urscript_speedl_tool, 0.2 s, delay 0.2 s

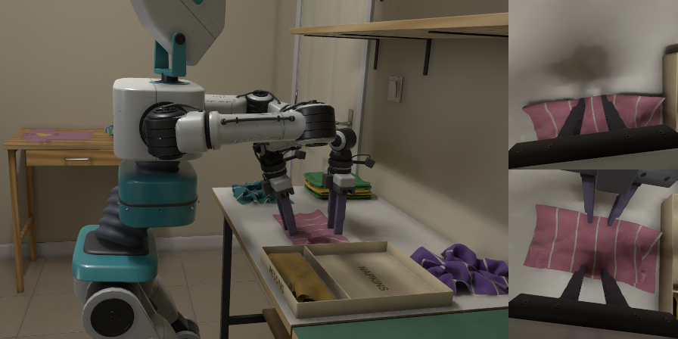R 125 496 1383, 30 95 7, 22 0 -98, 39. L 256 498 1412, 0 100 0, 22 0 -98, 40. Base. Camera 513, 1 23 97, 100 -5 0

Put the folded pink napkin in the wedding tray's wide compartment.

speedl(in_tool([-0.002, 0.002, 0.006, 0.00, 0.00, 0.00]), a=5) # right
rq_move(186) # right
speedl(in_tool([0.000, 0.000, 0.005, 0.00, 0.00, 0.00]), a=5) # left
rq_move(186) # left
set_base([0.000, 0.000, 0.00])
